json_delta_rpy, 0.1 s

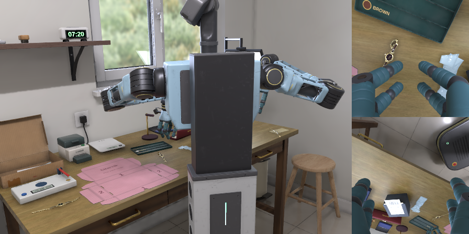R 363 -319 250, 17 14 -98, -87 49 -8, 112, tips 19 -66 131, 19 66 131, -19 66 131, -19 -66 131. L 475 110 101, 3 1 -100, 67 -74 2, 21, tips 19 19 131, 19 -18 131, -19 -19 131, -19 19 131. Base. Camera -1059 274 584, 96 -13 -25, -14 -99 -3

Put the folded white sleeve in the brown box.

{"right": {"position": {"x": 0.0, "y": -0.3, "z": -0.1}}, "left": {"position": {"x": 1.6, "y": -26.3, "z": -3.7}, "rotation": {"roll": 0.0, "pitch": 0.5, "yaw": -2.1}, "grip": 0.20}}
